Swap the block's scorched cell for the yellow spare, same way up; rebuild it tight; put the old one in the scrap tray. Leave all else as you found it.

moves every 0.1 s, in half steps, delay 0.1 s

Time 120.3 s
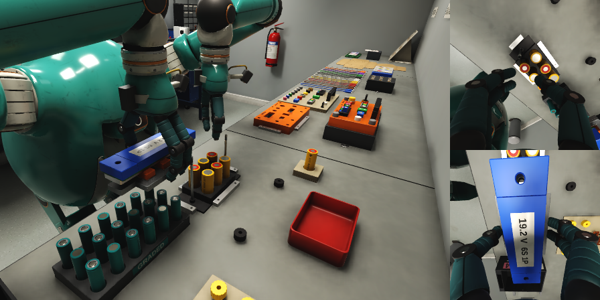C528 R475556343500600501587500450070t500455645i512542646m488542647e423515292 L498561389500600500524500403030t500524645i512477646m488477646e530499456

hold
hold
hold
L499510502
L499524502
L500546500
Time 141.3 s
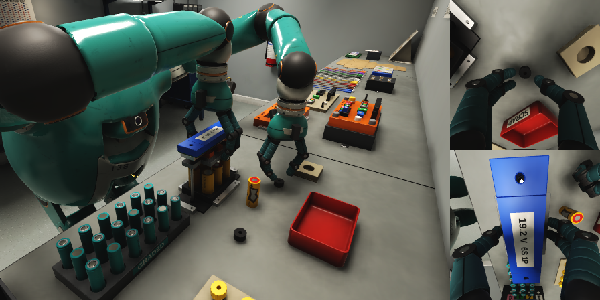C528 R496567379500600500587500450070t500455645i512542646m488542647e458516314 L539584383500600500597500524030t500524646i512477647m488477647e534508455

R500510500
R500510500
R500510500
R499508502
R499508502
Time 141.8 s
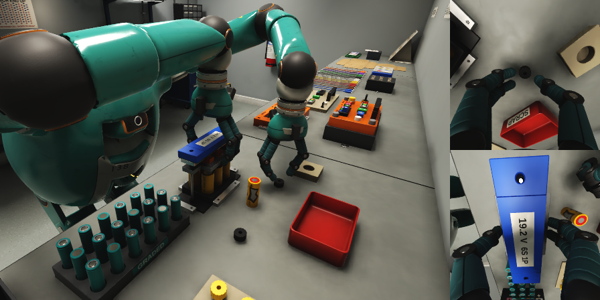C528 R496570379500600500587500450070t500455645i512542646m488542647e458518314 L539584383500600500597500524030t500524646i512477647m488477647e534508455

R500510500
R498510499
R498510499
R500508500
R500508500
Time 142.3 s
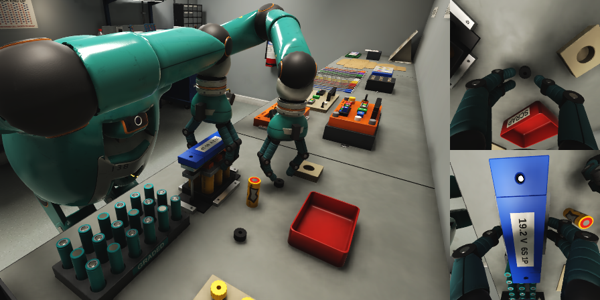C528 R496573379500600500587500450070t500455645i512542646m488542647e459519313 L539584383500600500597500524030t500524646i512477647m488477647e534508455

R500510500
R500508500
R499504502
hold
hold
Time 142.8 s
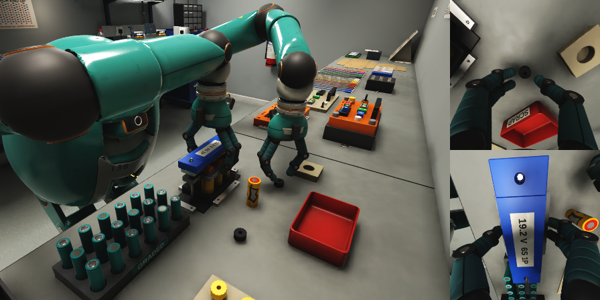C528 R496575379500600500587500450070t500455645i512542646m488542647e459521313 L539584383500600500597500524030t500524646i512477647m488477647e534508455

R500500500
R500502500
R500506500
hold
R500496500
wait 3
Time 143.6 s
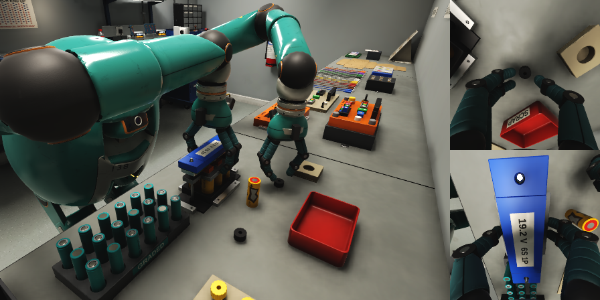C528 R496575379500600500587500450070t500455645i512542646m488542647e459521313 L539584383500600500597500524030t500524646i512477647m488477647e534508455

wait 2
R500500500t500512499i500490499m500491500
R500500500500498500500t500501500i500500501m500500501
Rt500499500i500502500m500502500
R500498500500500500500t500497500i500502500m500502500
R500490500500502500500t500496500i500503500m500503500
R499474502t500493500i500507500m500507500
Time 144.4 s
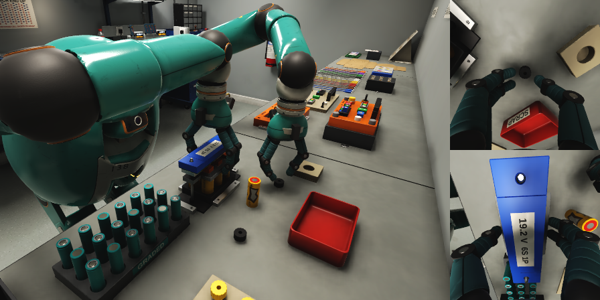C528 R496575379500600500587500451076t500452645i512545647m488545647e459521313 L539584383500600500597500524030t500524646i512477647m488477647e534508455

R497450500t500495500
R500432497
R506432487
R512446471
R524470441500504500500
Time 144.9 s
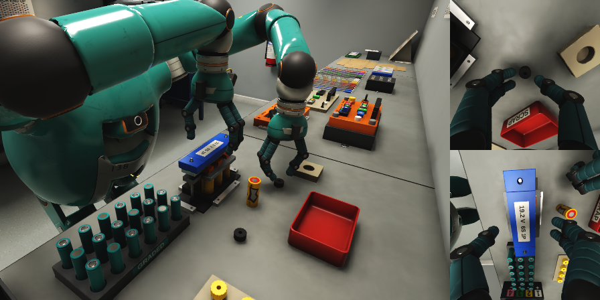C528 R497560377500600500587500450087t500447645i512551647m488551647e457515314 L539584383500600500597500524030t500524646i512477647m488477647e534508455

R535492416
R539502402499504502500e471506470
R539504402497506500500e475508474
R535512416498506499500e483518477
R529526432e487520481
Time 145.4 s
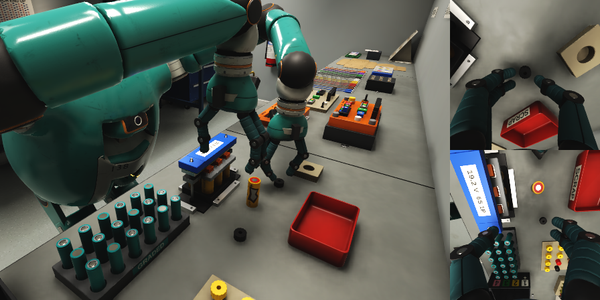C528 R506558354500600500584500446087t500447645i512551647m488551647e451516307 L539584383500600500597500524030t500524646i512477647m488477647e534508455

R521544447500504500500
R518560457
R514580468498502499500
R512586476498502499500
R509570484
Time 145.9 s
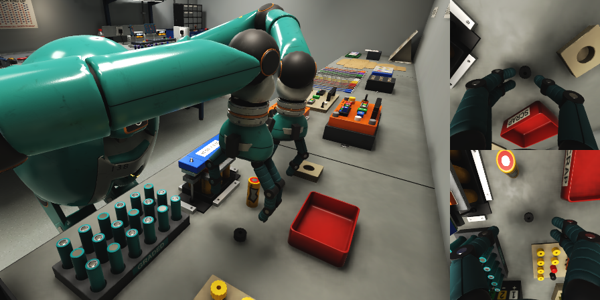C528 R512574342500600500583500444087t500447645i512551647m488551647e449524302 L539584383500600500597500524030t500524646i512477647m488477647e534508455

R505546491500502500500
R501522496
hold
hold
hold
hold
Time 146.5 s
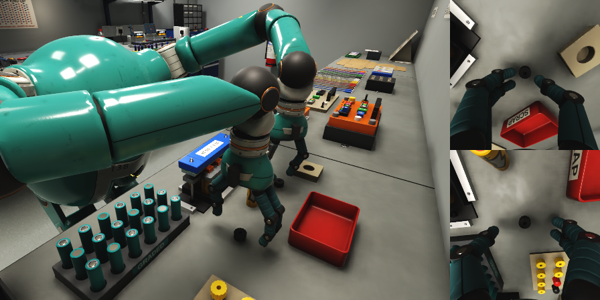C528 R513583340500600500582500443087t500447645i512551647m488551647e448530301 L539584383500600500597500524030t500524646i512477647m488477647e534508455

R500502500t500512500i500492500m500493500 L500502500t500502500i500499500m500499500
R499506502t500515500i500488500m500489500 L502506501
R499510502i500488500m500489500 L502510501
R499512502t500506500i500488500m500489500 L502512501i500499500
R499512502i500488500m500488500 L500512500
R500512500t500507500i500488500m500488500 L500512500
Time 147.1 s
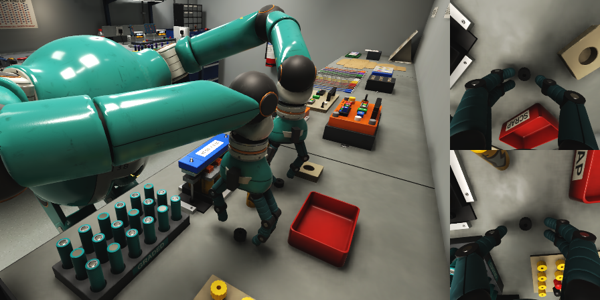C528 R513585340500600500582500443060t500461646i512537647m488539647e448531301 L539586383500600500597500524033t500526646i512476647m488476647e534509455

R500512500t500511500i500489500m500488500 L500512500
R500512500t500512500i500495500m500494500 L500512500
R500510500t500505500i500496500m500495500 L500510500
R500510500i500499500m500498500 L500510500
R500508500t500505499i500494499m500494499 L500510500
